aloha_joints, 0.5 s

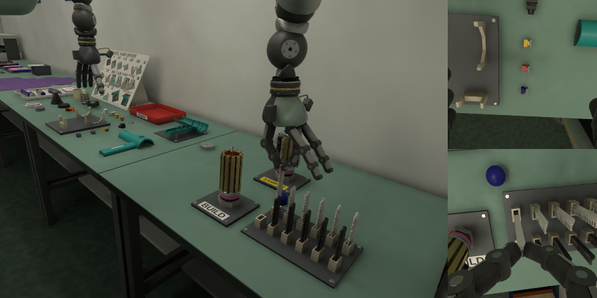R joints 92 59 -121 103 -65 -9 -138, 459 -388 142, 0 -9 -100, 2 -100 9, 0, tips 0 -10 145, 23 94 136, 0 7 147, -23 94 136. L joints -48 120 9 115 -44 2 -139, 402 437 182, 0 0 -100, 0 -100 0, 126, tips 0 76 145, 23 -74 147, 0 -74 147, -23 -74 147. Torso joints 833. Base. Camera -48 -697 404, 67 64 -38, 70 -71 4
[-0.838, 2.102, 0.162, 2.000, -0.760, 0.042, -2.420, 1.00, 0.000, 0.076, 0.145, 0.023, -0.074, 0.147, 0.000, -0.074, 0.147, -0.023, -0.074, 0.147, 1.613, 1.033, -2.119, 1.804, -1.130, -0.161, -2.411, 0.00, 0.000, -0.010, 0.145, 0.023, 0.094, 0.136, 0.000, 0.007, 0.147, -0.023, 0.094, 0.136, 0.833, 0.000, 0.000, 0.000]

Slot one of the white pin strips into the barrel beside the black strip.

[-0.823, 2.101, 0.159, 2.004, -0.769, 0.048, -2.419, 1.00, 0.000, 0.076, 0.145, 0.023, -0.074, 0.147, 0.000, -0.074, 0.147, -0.023, -0.074, 0.147, 1.865, 1.041, -2.115, 2.152, -1.325, -0.084, -2.136, 0.00, 0.000, -0.003, 0.143, 0.023, 0.081, 0.144, 0.000, -0.004, 0.142, -0.023, 0.081, 0.144, 0.829, 0.000, 0.000, 0.000]
